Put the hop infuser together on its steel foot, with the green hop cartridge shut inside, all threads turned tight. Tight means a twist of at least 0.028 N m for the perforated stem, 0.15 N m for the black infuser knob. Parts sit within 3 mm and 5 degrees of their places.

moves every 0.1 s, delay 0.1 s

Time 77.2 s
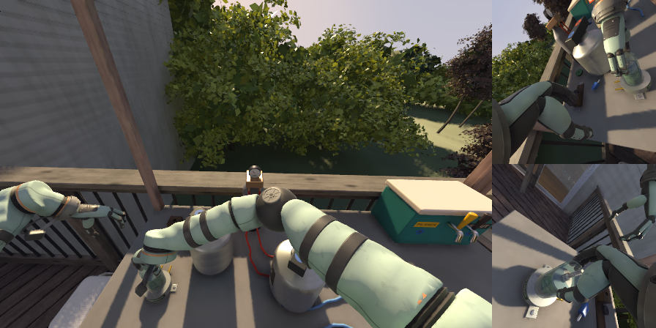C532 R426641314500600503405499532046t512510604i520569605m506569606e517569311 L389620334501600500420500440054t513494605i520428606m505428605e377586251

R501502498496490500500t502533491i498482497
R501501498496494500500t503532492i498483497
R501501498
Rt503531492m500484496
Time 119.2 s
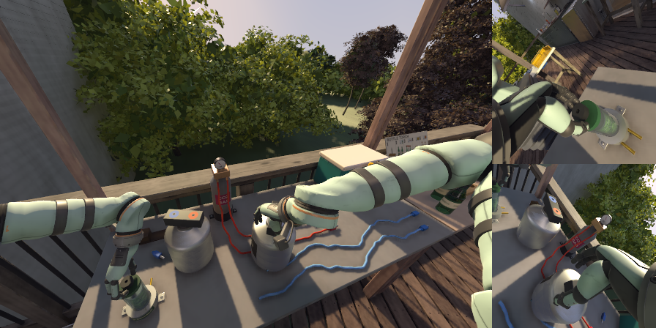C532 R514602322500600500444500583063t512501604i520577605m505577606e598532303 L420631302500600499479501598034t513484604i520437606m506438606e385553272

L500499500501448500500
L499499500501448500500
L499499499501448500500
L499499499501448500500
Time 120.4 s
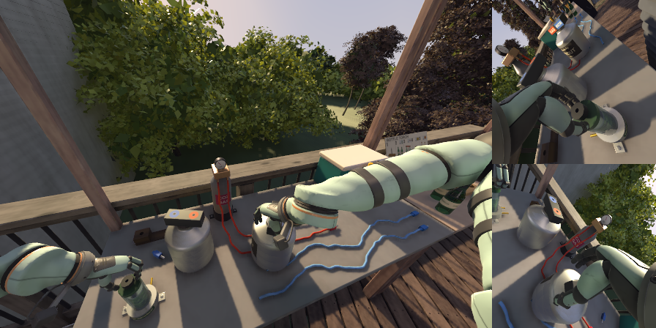C532 R514602322500600500444500583063t512501604i520577605m505577606e598532304 L419631303500600500430500428034t513484604i520437606m506438606e366553234

L506500500500490499500e496536484
L503499499500491500500e499555478
L498498498500490500500e502557474
L496498498501489500500e506547480
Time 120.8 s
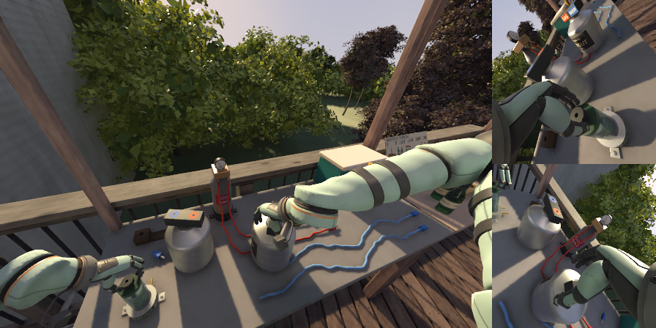C532 R514602322500600500444500583063t512501604i520577605m505577606e598532304 L420632302501600499442500418035t512485604i520437606m506438606e366573225

L499498499501490500500e509541486
L501499499500490501500e510537490
L501499500500491501500e512534493
L501499500500491500500e513532494
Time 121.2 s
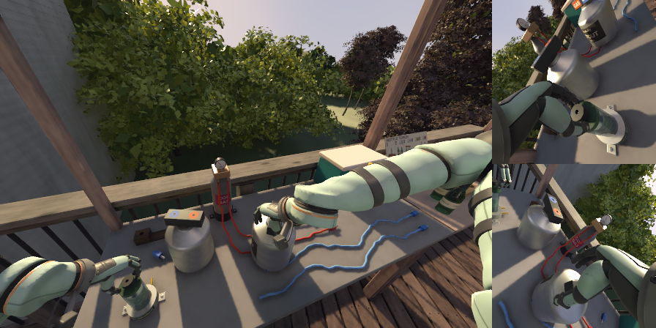C532 R514602322500600500444500583063t512501604i520577605m505577606e598532304 L419632303500600500455500410035t512485604i520437606m506438606e370589220

L500498499500491500500e513529495
L500498498501491501500t500496500i500505500m499505500e513527496
L501499499501491501500t500495500i500506500m499506500e514525497
L501499499500492500500i500506500m500506500e513521499
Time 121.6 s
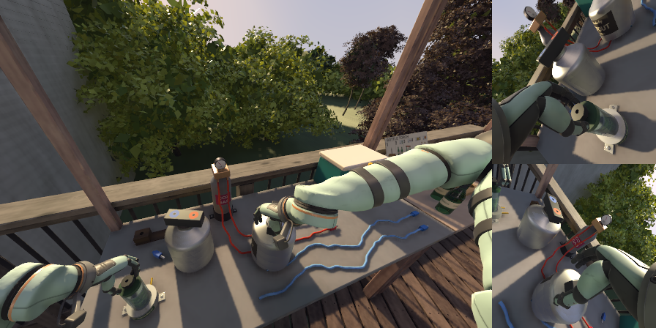C532 R514602322500600500444500583063t512501604i520577605m505577606e598532304 L419632302500600500469500405028t513482604i520441606m505441606e376601217

Lt500496500i500505500m500504500e509514500
L501499499500507500500t501500500i500502499m500501499e506509501
L501499500500528500500t501495499i500504499m500503499
L501499499500546500500t501489497i500506498m500505498
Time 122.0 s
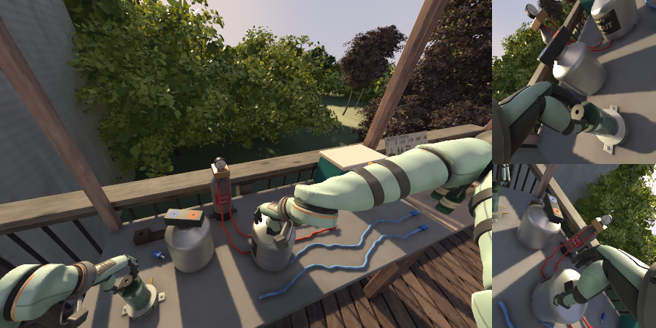C532 R514602322500600500444500583063t512501604i520577605m505577606e598532304 L419632302500600500454500411024t513481604i520443605m505444605e377604218

L501498499500552500500t501487497i499507498m500506498
L501498500500553500500
L502498500500554500500t501488497i499507498m500506498
L502498499501554500500
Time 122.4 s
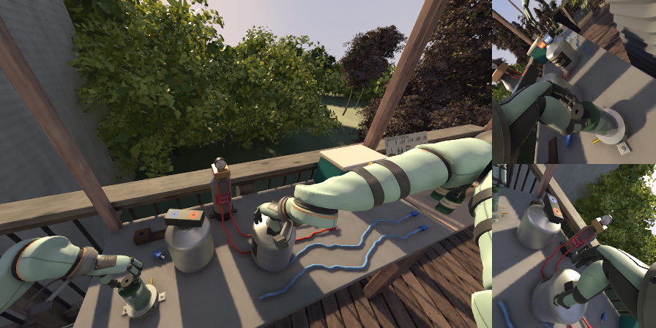C532 R514602322500600500444500583063t512501604i520577605m505577606e598532304 L419632303500600499404500471022t513479604i520444605m505445605e373593230

L502498499500553500500
L502498499500553500500
L502498498500554500500
L502498498500554500500
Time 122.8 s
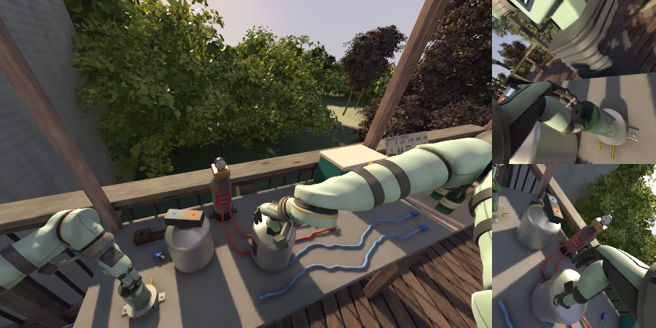C532 R514602322500600500444500583063t512501604i520577605m505577606e598532303 L420632302500600500413500549022t513479604i520444605m505446605e375583249

L502498498500553500500
L501498498501553500500
L501498498501554500500
L501498498500554501500
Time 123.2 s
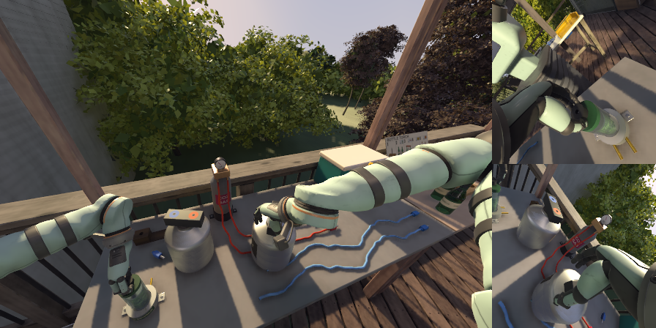C532 R514602322500600500444500583063t512501604i520577605m505577606e598532303 L420632302500600500476500597022t513479604i520444605m505446605e381570265

L501498498500554501500
L501498498500554500500
L500498498500553500500e513478514
Re501504501 L500498498501553500500
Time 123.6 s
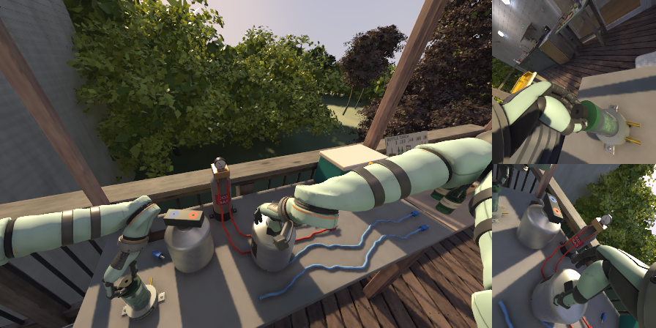C532 R514602322500600500444500583063t512501604i520577605m505577606e598532303 L419632301500600500554501584022t513479604i520444605m506446605e387559274

L500498498501553500500
L500498499500553500500
L499498499500553500500
L499498499500553500500
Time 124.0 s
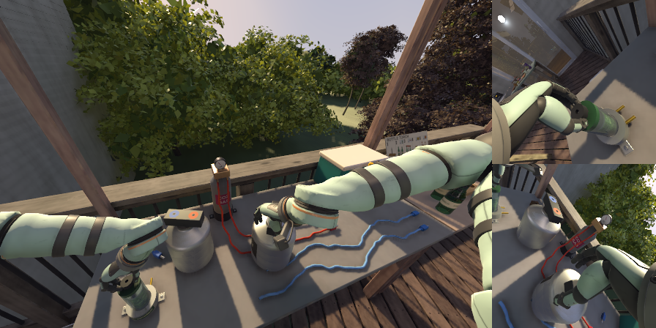C532 R514602322500600500444500583063t512501604i520577605m505577606e598533303 L419632301500600501598500519022t513479604i520444605m506446605e389550275

L500498499500553500500
L500498499500549500500e486488483
L500498499500538500500
L500498500500528500500e494487489
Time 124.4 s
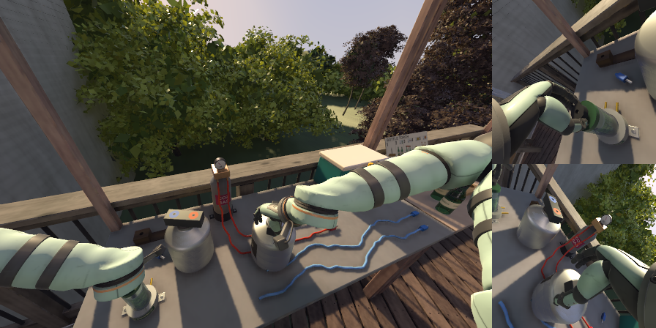C532 R514602322500600500444500583063t512501604i520577605m505577606e598533304 L419632302500600500589500454022t513479604i520444605m506446605e385545271

L501498500500524500500t500488497m500505498e510469501
L503499500500523499500e537447517
L501498500500515500500e539456518
L500497499
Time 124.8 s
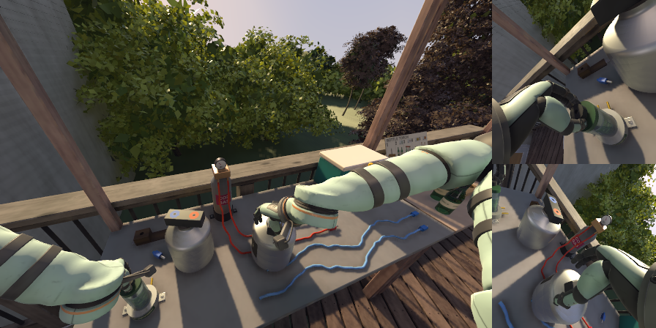C532 R514602322500600500444500583063t512501604i520577605m505577606e598533304 L419632302500600501566500425022t512479604i520444605m506445605e395528273

Lt501490498i499506499
Lt501488497i499507498
L500498499t501490498i499506499m500505499
Lt500496499i500502499m500502499
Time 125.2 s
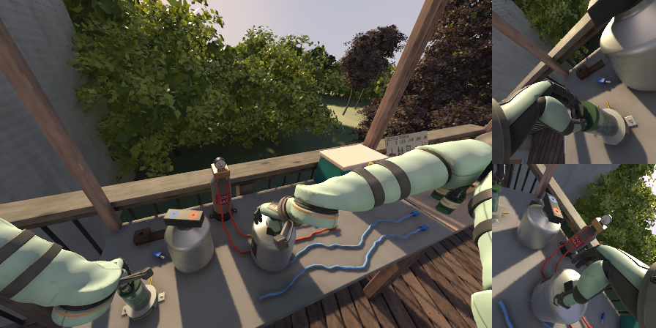C532 R514602322500600500444500583063t512501604i520577605m505577606e598533304 L419632302500600500565500424022t512479604i520444605m506445605e395527273

Lt500501500i500499500m500499500
Lt500501500i500499500m500498500
Lt500502500i500498500m500498500
Lt500502500i500498500m500498500
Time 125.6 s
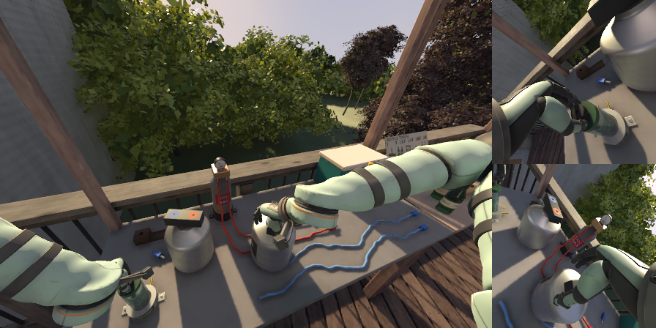C532 R514602322500600500444500583063t512501604i520577605m505577606e598533304 L419632302500600500566500425026t512481604i520442605m506443605e395527273

Lt500504500i500496500m500496500
Lt500503500m500495500
Li500497500
hold
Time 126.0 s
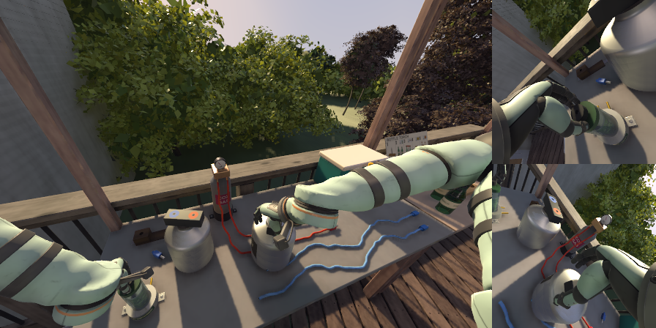C532 R514602322500600500444500583063t512501604i520577605m505577606e598533304 L419632302500600500566500425034t512484604i520438605m506438605e395527273

Lt501500500
L500499499500499500500
L500498499500496500500e498504500
L500498499500479500500e500510505
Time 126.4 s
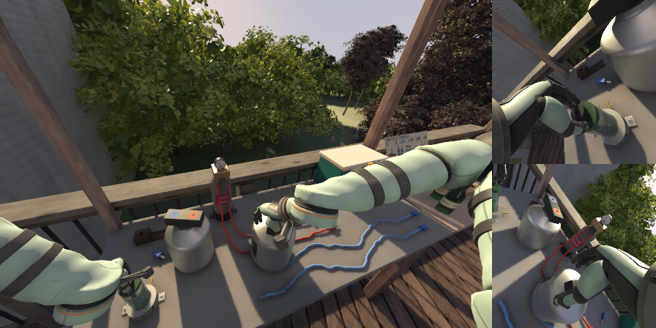C532 R514602322500600500444500583063t512501604i520577605m505577606e598533304 L419632302500600500568500426034t513484604i520437605m506437605e395527273

L500499498500459500500
L501499498500449500500
L502499499500448500500
L502499499500448500500
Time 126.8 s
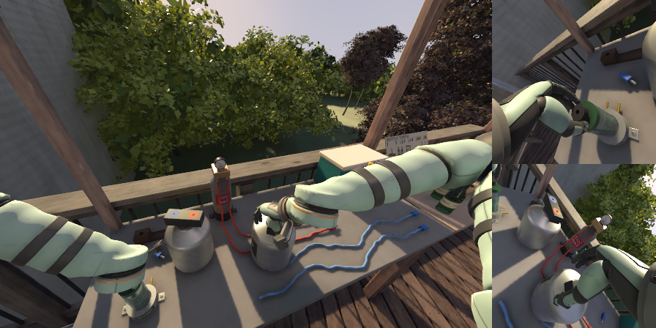C532 R514602322500600500444500583063t512501604i520577605m505577606e598532304 L419632302500600500599500487034t513484604i520437605m506437605e398533279

L501498499500447500500
L500499498500448500500
L500499498500448500500
L501499499500448500500
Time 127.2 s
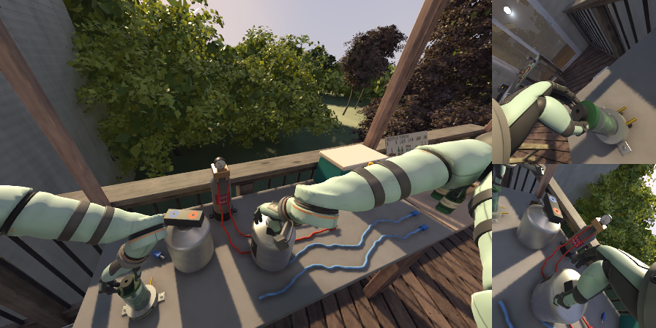C532 R514601322500600500444500583063t512501604i520577605m505577606e598532303 L419631301499600500578500563034t513484604i520437605m506437605e396541280

L501499500500448500500
L500499500500449500500
L500499499500449499500
L499499499500448499500
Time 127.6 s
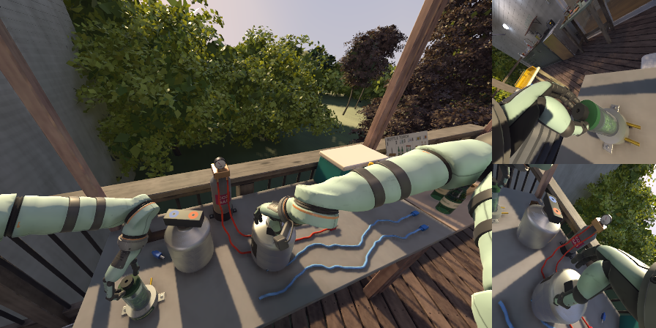C532 R514602322500600500444500583063t512501604i520577605m505577606e598532303 L420631302499600500519500598034t513484604i520437605m506437605e392547277

L499499499500448500500
L499499499501448500500
L499499500501448500500
L499499500500448500500
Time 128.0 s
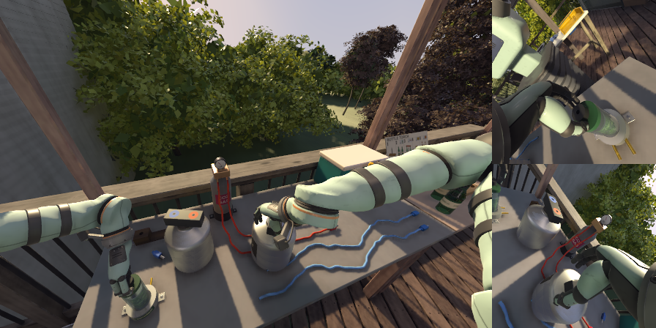C532 R514601322500600500444500583063t512501604i520577605m505577606e598532303 L420631302500600499435500576034t513484604i520437605m506437605e378556264

L500499499500448500500
L500499499501448500500
L500499499501448500500
L500499499501448500500
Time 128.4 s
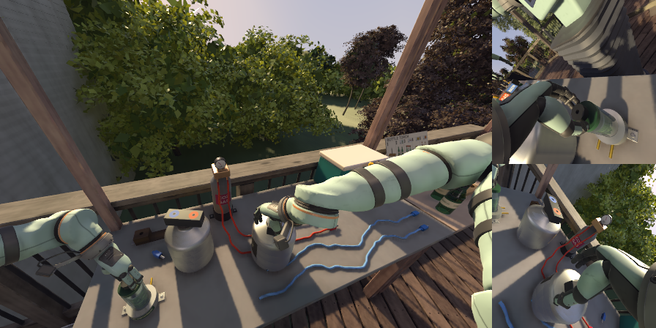C532 R514601322500600500444500583063t512501604i520577605m505577606e598533304 L419632302500600498400500506034t513484604i520437605m506437605e370557247

L500499499502449500500
L500499498502455500500e494485476
L501499498501461500500
L503498499501466500500e497491489
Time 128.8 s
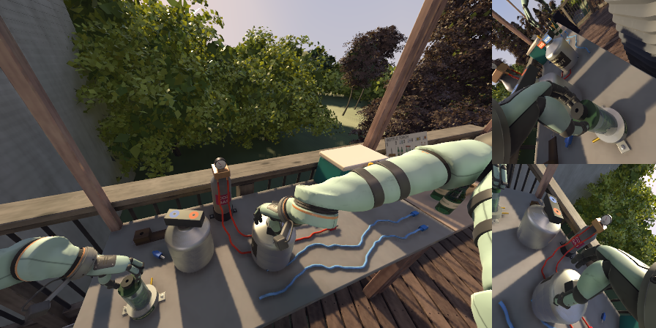C532 R514602322500600500444500583063t512501604i520577605m505577606e598533304 L418632303500600499419499441034t513484604i520437605m506437605e367552237

Re500500500 L505499498500476499500e496512487
L505498499500486499500e495531482
L504499500501491500500e497551478
L499498499501490500500e501559474
